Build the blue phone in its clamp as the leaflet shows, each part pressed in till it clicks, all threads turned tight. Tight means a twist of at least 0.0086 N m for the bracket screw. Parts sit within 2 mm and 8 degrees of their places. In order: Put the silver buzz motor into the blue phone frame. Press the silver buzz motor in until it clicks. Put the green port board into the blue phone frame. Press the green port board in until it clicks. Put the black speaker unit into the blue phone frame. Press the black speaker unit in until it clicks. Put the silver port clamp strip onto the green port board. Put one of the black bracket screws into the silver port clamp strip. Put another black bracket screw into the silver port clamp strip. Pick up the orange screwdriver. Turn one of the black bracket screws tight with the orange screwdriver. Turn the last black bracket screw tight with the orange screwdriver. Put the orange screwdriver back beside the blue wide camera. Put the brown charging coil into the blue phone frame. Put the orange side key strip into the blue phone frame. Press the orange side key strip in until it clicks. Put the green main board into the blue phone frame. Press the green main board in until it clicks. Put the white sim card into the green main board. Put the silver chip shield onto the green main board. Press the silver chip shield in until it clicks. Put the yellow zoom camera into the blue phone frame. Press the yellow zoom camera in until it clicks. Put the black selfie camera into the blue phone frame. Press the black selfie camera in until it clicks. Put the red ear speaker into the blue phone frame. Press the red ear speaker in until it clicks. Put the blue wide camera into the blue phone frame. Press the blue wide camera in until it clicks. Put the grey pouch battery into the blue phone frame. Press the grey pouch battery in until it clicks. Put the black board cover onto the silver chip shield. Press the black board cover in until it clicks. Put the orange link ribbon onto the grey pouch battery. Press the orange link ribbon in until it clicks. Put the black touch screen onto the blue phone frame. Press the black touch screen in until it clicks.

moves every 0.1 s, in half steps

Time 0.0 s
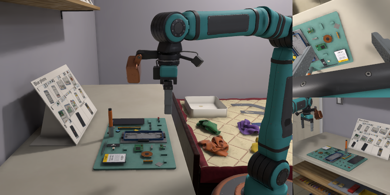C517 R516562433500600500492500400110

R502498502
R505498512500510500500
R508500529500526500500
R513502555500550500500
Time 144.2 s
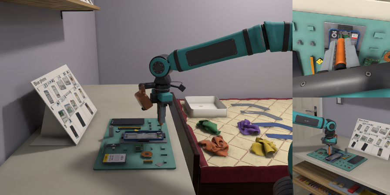C517 R515598495500600500524500403015

R503502499498632499500
R502502498500632500500
R502502498500634500500
R502502499500632500500
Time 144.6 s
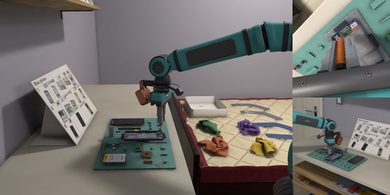C517 R515599495500600500447500415015

R502502499500632500500
R502502499500632500500
R501502498500634500500
R503502499500634500500
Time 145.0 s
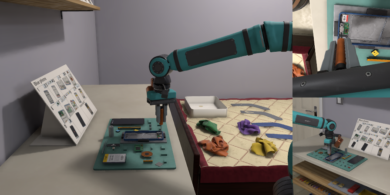C517 R515599495500600500405500469015

R503502499500632500500
R502502498500632500500
R502502500500632500500
R502502499500632500500
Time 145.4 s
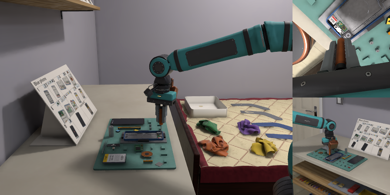C517 R515599494499600501411499546015

R502502499497632499500
R502502499497634500500
R503502500498634499500
R503502499500632500500
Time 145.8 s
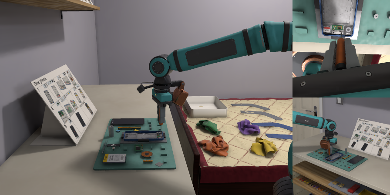C517 R515599495500600500482500598015

R502502499500604500500
R502502500500562500500
R502502500
hold
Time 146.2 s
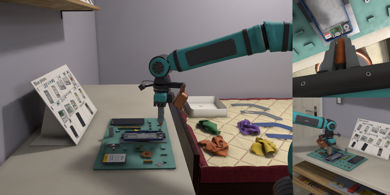C517 R515599495500600501518500598015

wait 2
R502496500
R502492500500494500500
R502492500500456500500
R504492499500414500500
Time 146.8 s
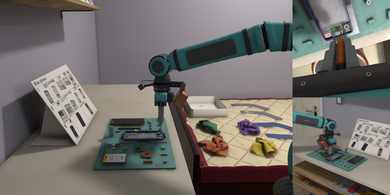C517 R515598495500600500504500600015

R502496498500382500500
R502496498500372500500
R500498498500368500500
R503498499502366501500
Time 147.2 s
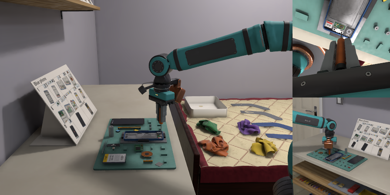C517 R515598495500600500433500574015

R503498500502366501500
R501498499501366501500
R502498499502368499500
R502498499502368499500
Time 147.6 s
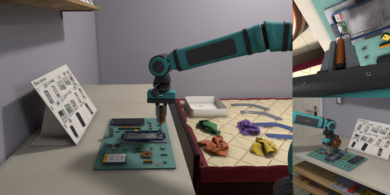C517 R515598495500600500400500503015

R502496500500368500500
R502496498500370500500
R502498499500370500500
R503498499502370501500
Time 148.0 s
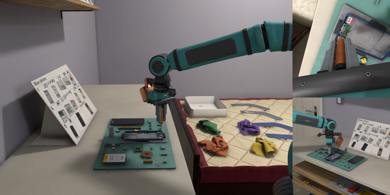C517 R515598494500600500422500438015

R503498500499368502500
R502496499500368500500
R502498499500368500500
R502498499500370500500
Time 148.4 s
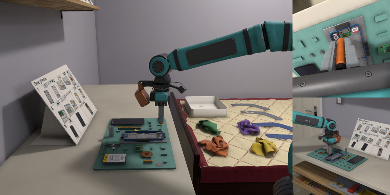C517 R515598494500600500500500400015

R502498500500370500500
R502498500500370500500
R501498498500368500500
R501498498500368500500
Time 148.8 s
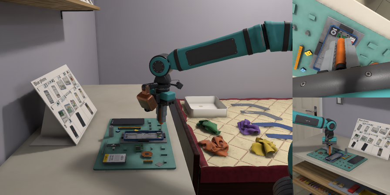C517 R515598495500600500572500430015

R501498498500368500500
R503498500500368500500
R503496501500370500500
R502496499502370499500
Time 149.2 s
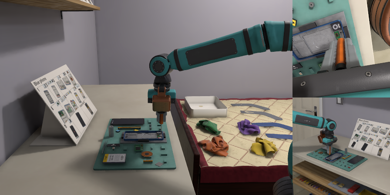C517 R515598495500600499600501503015

R500498498502370500500
R500498498502368500500
R503498499500370500500
R503502499501400498500
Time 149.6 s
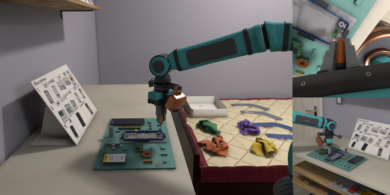C517 R515598495500600500568501573015

R503506500
R500508500502512499500
R502504499500570500500
R502502499501610502500
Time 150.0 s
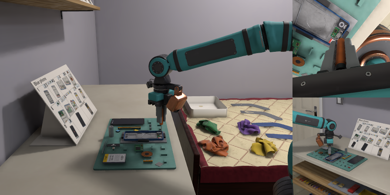C517 R515598495500600500569500572015

R501502499500628503500
R502502501499632502500
R502502501499634502500
R502502500500634500500
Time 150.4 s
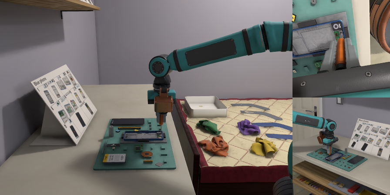C517 R515598494500600500600500493015

R502502500500634500500
R502502500500634500500
R502502499500634500500
R503502501500634500500
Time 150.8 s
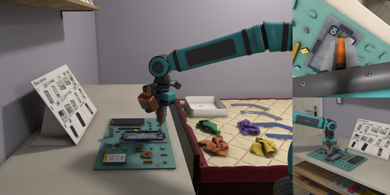C517 R515598494500600500564500423015

R503502500501632501500
R503502499502632501500
R503502499503632499500
R504502499500634498500
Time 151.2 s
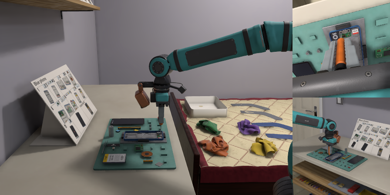C517 R515599495500600500491500400015

R504502500500634500500
R504502499500634500500
R504502498500634500500
R502500499500632500500
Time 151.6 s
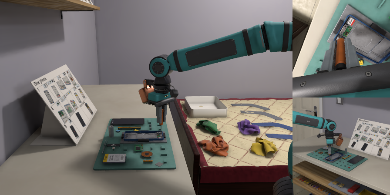C517 R515599495500600500428500430015

R501500499500632500500
R503500499500632500500
R503500499498632499500
R502500500500632500500
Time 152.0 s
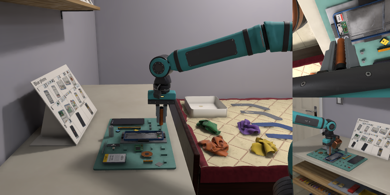C517 R515599495499600500401499513015

R502500500500632498500
R502500500500634498500
R502500499500634500500
R503500498500632500500
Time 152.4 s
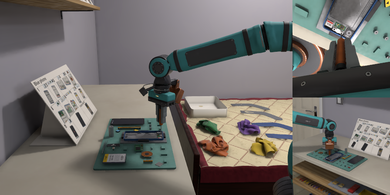C517 R515599495500600500441499580015

R503500500500632500500
R503500499498632499500
R503500499498616499500
R502500498498574500500
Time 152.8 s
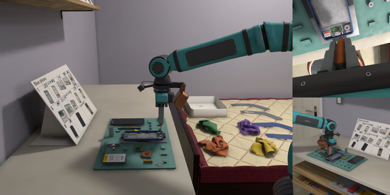C517 R515599495500600501511499599015

R504500500500534500500
hold
hold
hold
R502494500
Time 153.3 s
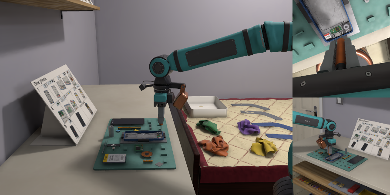C517 R515599495499600500519500598015

R502490500500492498500
R502488498500456498500
R502492498500414500500
R502496498500382500500
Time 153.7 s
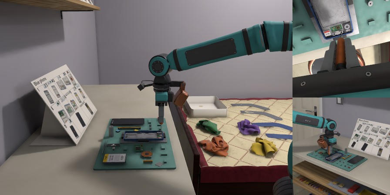C517 R515598495500600500497500600015

R502498500500372500500
R502498500500370500500
R503496499500368500500
R501496498502368501500
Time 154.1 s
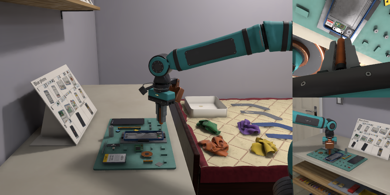C517 R515598495501600500434501575015

R501496499501368501500
R502498499501370502500
R502498499500370500500
R502498500500370500500
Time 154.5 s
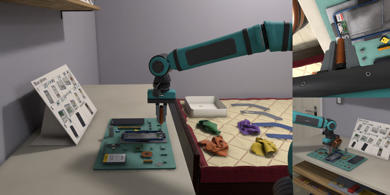C517 R515598495500600500400500495015

R502498498500368500500
R502498499500368502500
R503496499499368502500
R503496500500370500500
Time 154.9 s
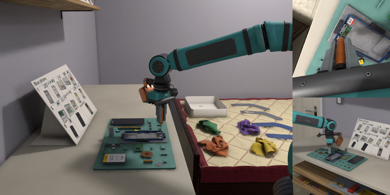C517 R515598495500600500434500425015

R502498499500370500500
R502498499500368500500
R502498499500368500500
R502498500500368500500
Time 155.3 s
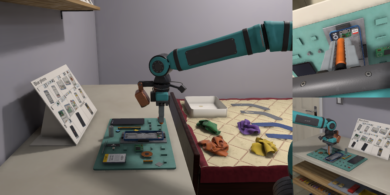C517 R515598495500600500508500400015

R502498500500370500500
R500498500500370500500
R500498500500370500500
R501498498500368500500
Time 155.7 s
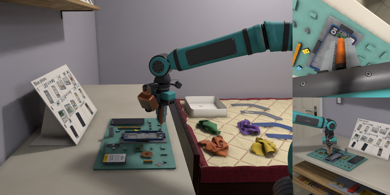C517 R515598495500600500570500429015

R502498499500368500500
R502496499500368500500
R502496499500368500500
R502498500500370500500
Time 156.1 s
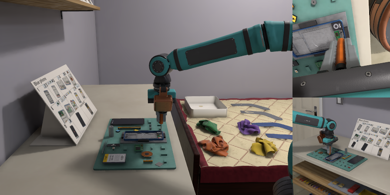C517 R515598495500600500599500511015

R502498500500370500500
R501498498501370498500
R501500498501396498500
R501506498501440498500
